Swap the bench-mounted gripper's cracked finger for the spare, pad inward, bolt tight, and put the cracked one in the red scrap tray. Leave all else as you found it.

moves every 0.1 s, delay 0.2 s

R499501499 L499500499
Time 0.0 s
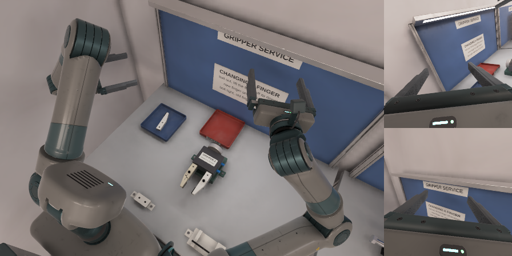C554 R559618380510509599598514489128e595680294 L441662439591506540538520410128e430596383

hold
L498499499
Re498509501 L498497498e506503505
L499494498e506500505
R498500498e499508499 L499492499e506497506
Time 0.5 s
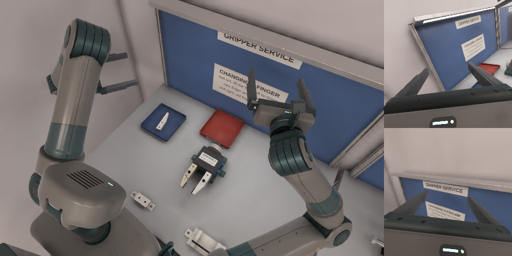C554 R559618380510509599598514489128e595680294 L440661439591507540538520410128e430595383

Re499509498 L499490499e506495505
Re499508497 L498487499e506493505
R499501499e498508496 L498485499e506491505
Re498508495 L498482498e506489505
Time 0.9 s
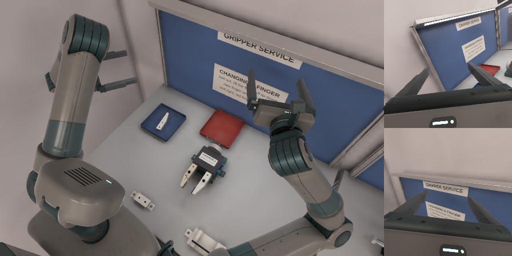C554 R559618380510509599598514489128e595680293 L441658439591507540538520410128e430592383

Re498508495 L498481498e506487505
Re497507494 L498479499e506485505
Re497506493 L499477499e506483505
Re496506492 L499476499e506482505
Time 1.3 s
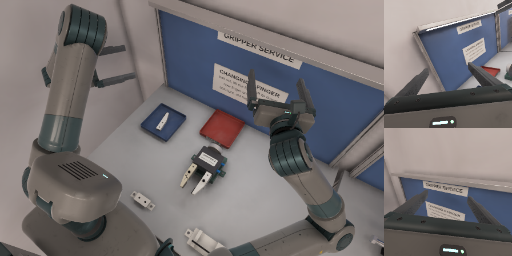C554 R559618380510509599598514489128e595680290 L440651439591507540538520410128e430585383

Re496506491 L499475498e506481505
Re495506490 L498474498e506480504
Re495505490 L498473499e506479504
Re494505489 L498472499e507479503
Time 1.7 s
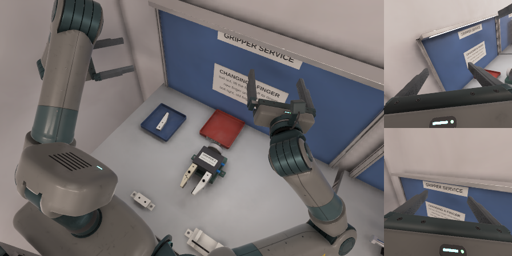C554 R559618380510509599598514489128e595679287 L441642439591507540538520410128e430576383

Re493505489 L498471499e507479503
Re493505489 L498471498e507479503
Re492504489 L498471498e507479503
Re492504489 L498472499e507479503
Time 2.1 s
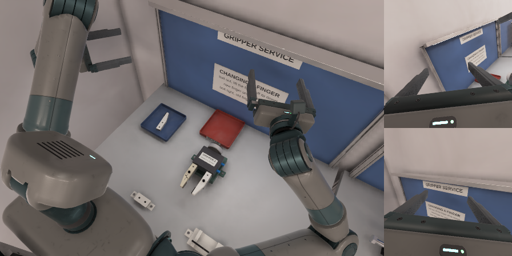C554 R559618380510509599598514489128e594678282 L441632439591507540538520410128e430567383

Re491503489 L498472499e506479503
Re491503488 L498473499e506480504
Re490502488 L498474499e507480505
Re489502488 L498476498e507481506
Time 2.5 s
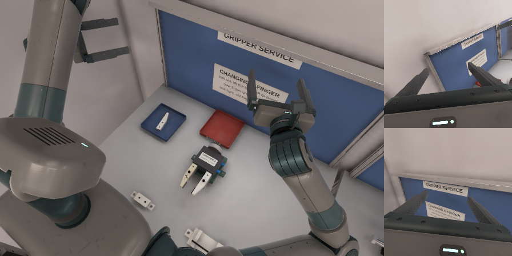C554 R559618380510509599598514489128e592677278 L441622439591507540538520410128e430557382

Re489501488 L498477498e507482507
Re489500487 L498479499e506483508
Re489499488 L498480499e506484508
R498499499e490500490 L498482499e507487507
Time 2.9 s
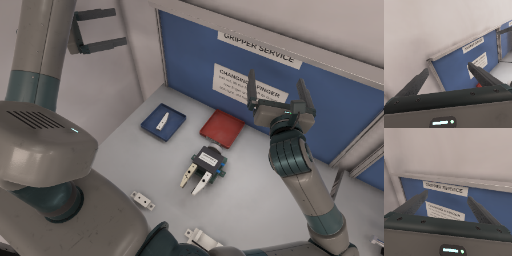C554 R559618380510509599598514489128e589676273 L441614439591507540538520410128e430548383

Re490500493 L498484498e507490506
Re492500495 L498486498e507492505
Re493500496 L498489499e507495504
L498491499e507497504
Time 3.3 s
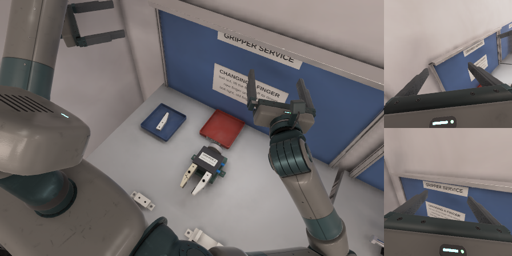C554 R559618380510509599598514489128e587675268 L441608439591506540538520410128e430542383

L498493499e507500504
Le507502504
hold
hold
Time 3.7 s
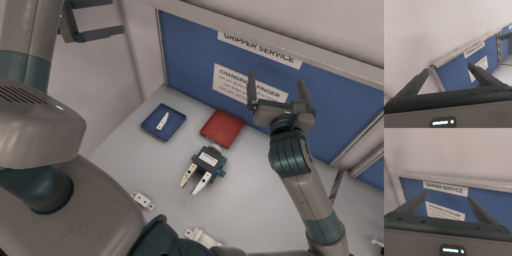C554 R559618380510509599598514489128e586674266 L441605439591507540538520410128e430539383

hold
B499499501
L498500498 B492496507
B482490517
B471483528
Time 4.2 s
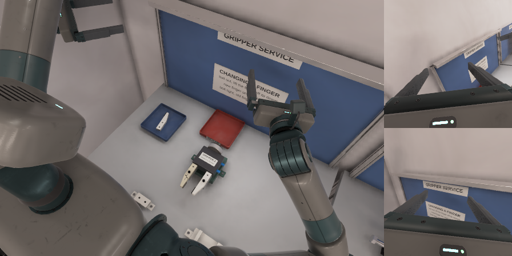C554 R559618380509510599598514489128e586674266 L440605439591507541539520410128e428539382

B461476537
B454472544
B449468550
B447467552
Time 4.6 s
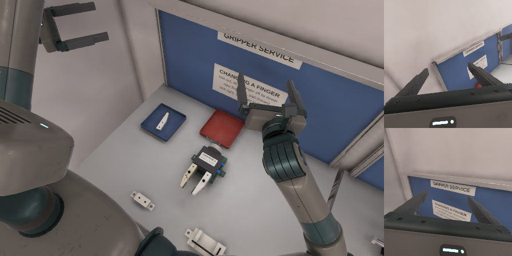C554 R547618375500509600599514498128e586674264 L424605423587506549547520414128e416539362

B447467552
B448469551
B451471547
B461477538
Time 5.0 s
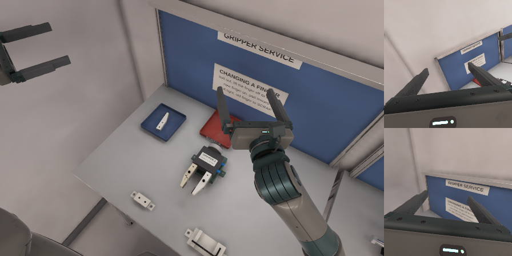C554 R533618362485509598598515514128e584674261 L404603390579507561559521422128e403540333

B472483529
B482490517
B491496506
hold
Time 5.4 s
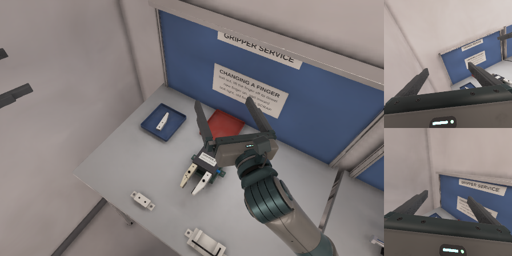C554 R519617355474509596596514524128e583675261 L387605369571506570568520429128e396541315

hold
hold
hold
hold
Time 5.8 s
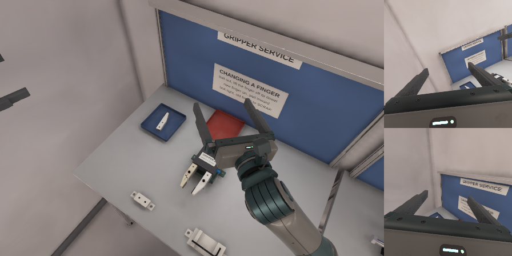C554 R520618356474510596596514524128e584675259 L388605369571507570568520429128e398541314

hold
hold
hold
hold
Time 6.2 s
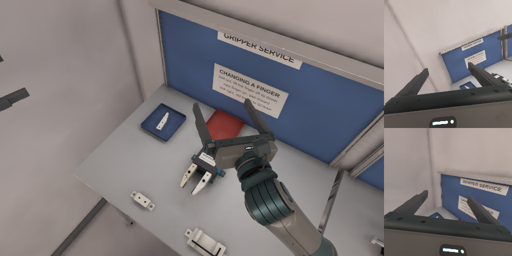C554 R520618355474509596596514524128e584675259 L388605368571507570568520429128e398541314

hold
hold
hold
R503504499498499499500 L503502501501501501496e505499498
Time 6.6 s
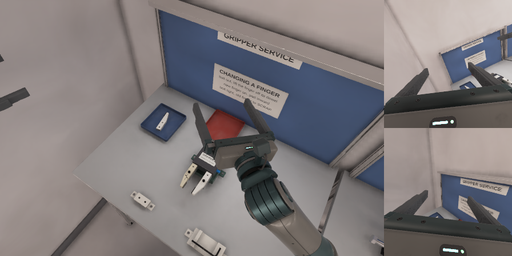C554 R520618355474509596596514524128e584675259 L388605368571507570568520429128e398541314

R508508500495499497500 L510503505503503503486e505498497
R519515499491498494500 L521506512506507507500e504495494
R530523498486496491500 L533509519509511511482e502493492
R545532495480494488500 L546514526512515516500e504495494
R556537491475492486500 L556518532515518519481e519506503
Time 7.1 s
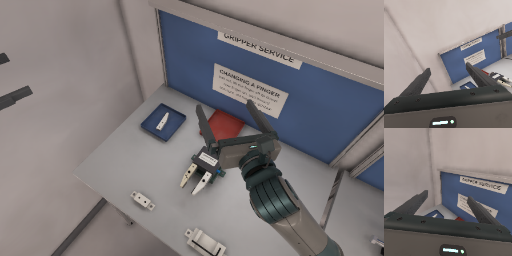C554 R524621355473517595596512525128e590669254 L393606371574507567563526427099e398539312

R564539485472490484500 L562522538517521522500e535519514
R566538481472489485500 L564528541519522524480e546531521
R560532480475489487500 L563533544520523525500e548538523
R549525481479491489500 L560536545520524526479
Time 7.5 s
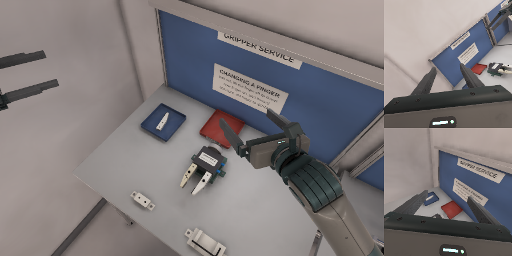C554 R543634353470547583595503532128e604652240 L411612383585515551538551422062e405544315

R534517484485493492500 L555539547521524526500
R522510489490496494500 L551541550521524526482
R512506493494498497500 L547543552521524526500
L543544554521524526500e516557528
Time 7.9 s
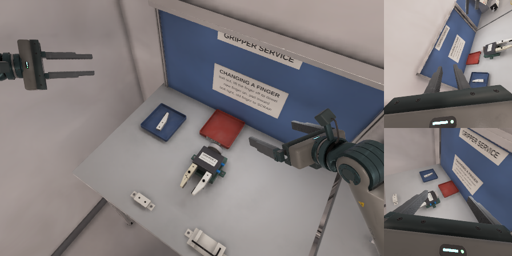C554 R560642348469568567591500541128e607644237 L432623399589533531497573432021e418558324

L535541553520522524500e509561529
L528537551518520522500e501564529
L522533546516517519500
L518529540514515516500
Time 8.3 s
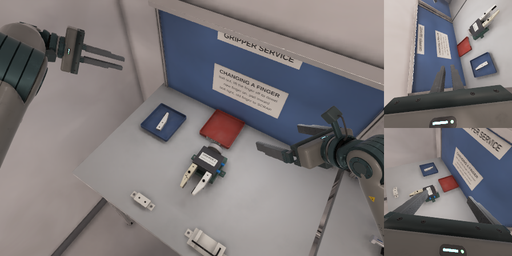C554 R562643346470571564590500543128e607643237 L445637417583553516458579456018e422577333

L513524534512512513500
L509517525509509510500
L505512516506505506500
L501507507504503503500
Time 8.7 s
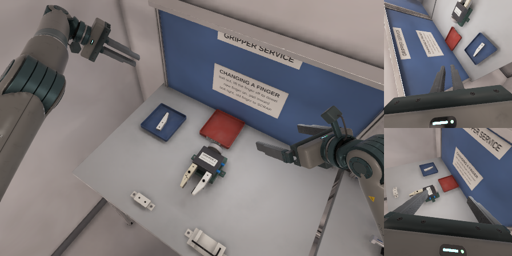C554 R562643347470571564591500542128e607643237 L452646431574566510437574477018e415594341

hold
hold
hold
hold
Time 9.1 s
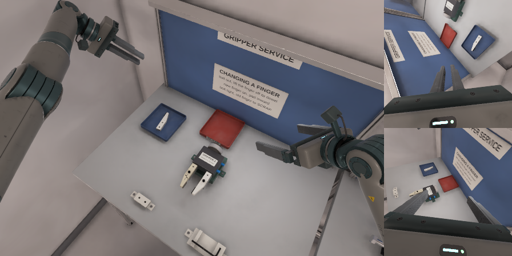C554 R562643346470571564591500542128e607643237 L453648435572569510433572483018e411598342

hold
hold
R498500499
hold
R497500498
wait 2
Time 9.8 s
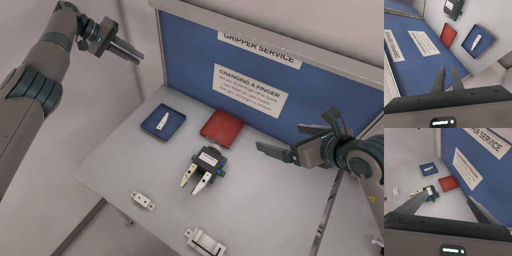C554 R562643346470571564591500542128e607643237 L453648435572569510433572483018e411598342

R498500499
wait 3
L498501497
L498502498501500500500
L497503498502501500500
L495503499503502501500
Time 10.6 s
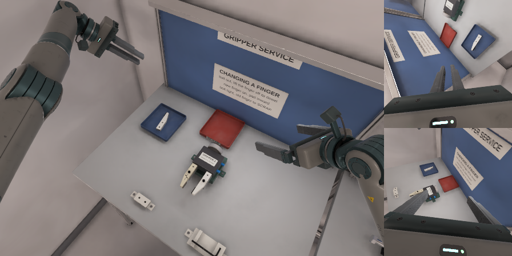C554 R562643346470571564591500542128e607643237 L453648435572569510433572483018e411598342

L494504500505502501500
L493504501506503501500e496512502
L493505501507504500500e496514502
L492506502508505501500e495518503
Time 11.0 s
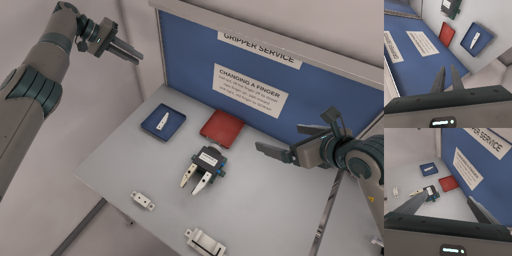C554 R562643346470571564591500542128e607643237 L451649436571569512432572488018e412598342

L491506504510505501500e495515504
L490506505511506501500e494516503
Re498504505 L490505505513507501500e494516504
L490504506514508502500e493516503
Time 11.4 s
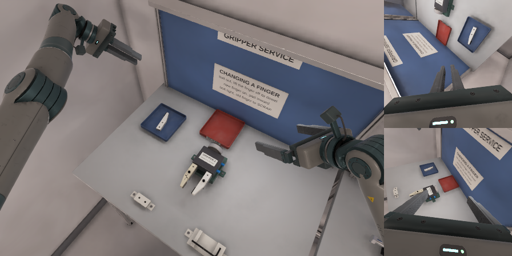C554 R562643346470571564591500542128e607643237 L449651438571569515430572500018e412602343

L491505506515509503500e494517502
L492503506517510503500e496517503
L493503506518511504500e497518502
L494502506520512504500e498519503
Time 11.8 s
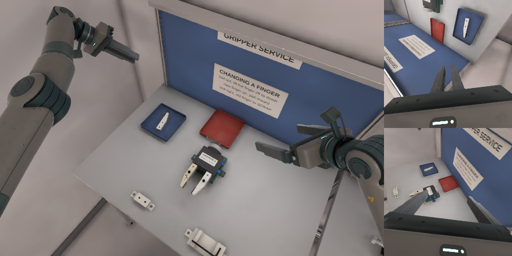C554 R562643346470571564591500542128e607643237 L446652441571568519429568519018e413606343

L496500506521513504500e497518503
L499500505522515505500e497519502
L501498505523516505500e496518501
Re498503505 L505497503524517506500e496518502
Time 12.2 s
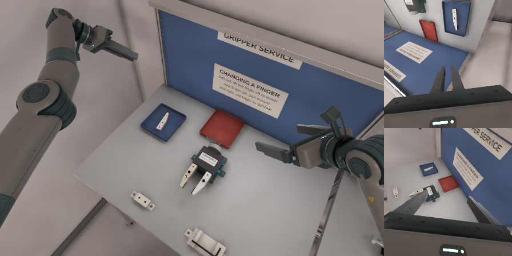C554 R562643346470571564591500542128e607643237 L445652444570567525431556545018e414612343

L508497502525519506500e497517502
Re498502506 L513496500526520506500e498517501
Re498503505 L517496497526522506500e499517500
L522495494527523507500e501518500
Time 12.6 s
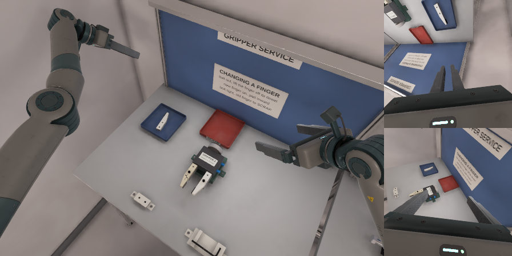C554 R562643346470571564591500542128e607644237 L448651446570565528440534572018e416618343

L526496491527525507500e500516499
L531498488527526507500e501517498
L535499484527527506500e502517498
L539500480527528505500e503518498
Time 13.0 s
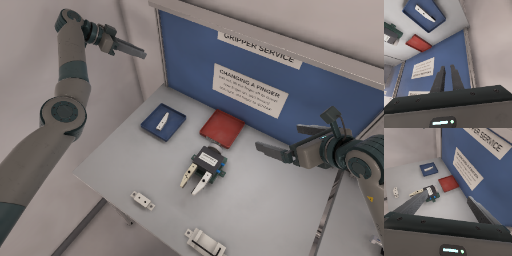C554 R562643346470571564591500542128e607644238 L456650445572563528462503592018e418625342

L542503475526530505500e503516496
L545506471526531505500e503515497
L547508467525532504500e502513497
L548510462524532503500e504514497
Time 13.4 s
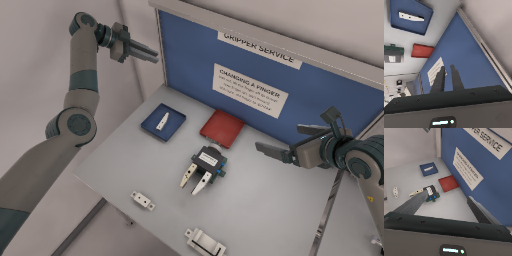C554 R562643346470571564591500542128e607644238 L471650438576561522496472596018e421633340

L548513458523532502500e506514497
L548515454521532501500e506514495
L548518451520532500500e505513496
L546520448518532499500e505511495
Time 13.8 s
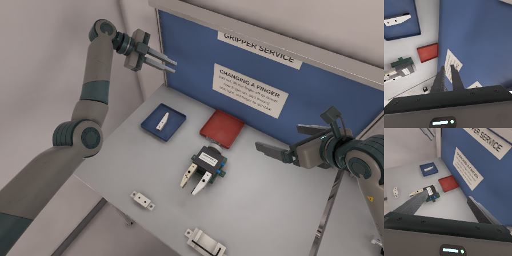C554 R562643346470571564591500542128e607644238 L488654425579561509531448579018e424640338

L543522446517532498500e506510495
L540523444516531497500e507510496
L537524443514531496500e507509494
L534523443512529496500e508507494
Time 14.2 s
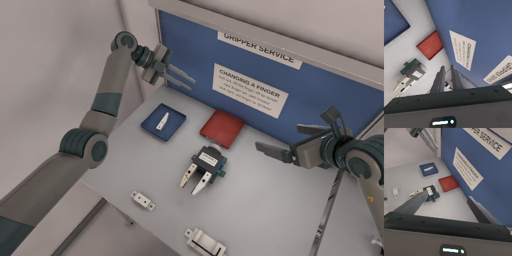C554 R562643346470571564591500542128e607644238 L504661408579561492556434550018e426647335

L530523444510528495500e508505494
L526522445509526495500e508505495
L522522447508524495500e507506495
L519520449507523495500e507504494
